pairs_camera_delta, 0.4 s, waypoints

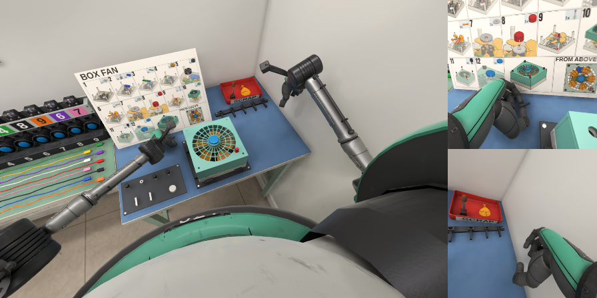R 225 -188 655, -1 50 86, 36 -81 47, 20, tips 17 22 106, 17 72 108, 6 43 75, -10 40 66, -21 39 60. L -225 -38 756, 35 13 93, 72 59 -36, 2, tips 18 -34 106, 19 -59 107, 6 -44 66, -9 -40 60, -21 -40 54. Base. Head -15 59. Camera 1433, 0 -51 -86

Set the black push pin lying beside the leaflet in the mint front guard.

R: position x=-1 y=+0 z=+0 rotation rx=+0.1 ry=-0.2 rz=-0.5 grip=+1 thumb thumb_x=+0 thumb_y=+0 thumb_z=+0 index index_x=+0 index_y=+0 index_z=+0 middle middle_x=+0 middle_y=+0 middle_z=-1 ring ring_x=+0 ring_y=+0 ring_z=-1 little little_x=+0 little_y=+0 little_z=-1 | L: position x=-1 y=-15 z=-26 rotation rx=+0.5 ry=+0.2 rz=+0.4 grip=-2 thumb thumb_x=+0 thumb_y=-5 thumb_z=-2 index index_x=+1 index_y=+5 index_z=-2 middle middle_x=+0 middle_y=-1 middle_z=-3 ring ring_x=+0 ring_y=-1 ring_z=-3 little little_x=+0 little_y=+0 little_z=-1 | base forward=+0 left=+0 turn_left=+0.0
